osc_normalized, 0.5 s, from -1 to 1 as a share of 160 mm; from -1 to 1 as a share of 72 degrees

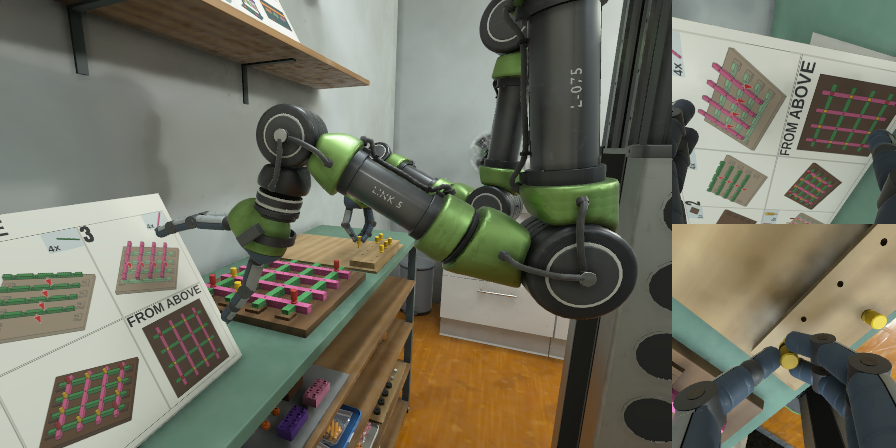R 450 -287 85, 0 -1 -100, -66 -75 0, 3, tips 0 -10 145, 12 9 146, -12 10 147. L 471 301 167, 81 17 -56, -55 -12 -83, 126, tips 0 75 145, 12 -74 147, -12 -74 147. Base. Camera 101 659 336, 40 -89 -21, -91 -41 0

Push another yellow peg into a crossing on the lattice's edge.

[0.125, 0.692, 0.007, -0.017, 0.013, 0.021, 1.00, 0.000, 0.000, 0.000, 0.000, -0.010, -0.001, 0.000, -0.009, -0.004, 0.000, 0.000, 0.000, 0.000, 0.000, 0.000, -1.00, 0.000, 0.000, 0.000, 0.000, 0.000, 0.000, 0.000, 0.000, 0.000, 0.000, 0.000, 0.000]
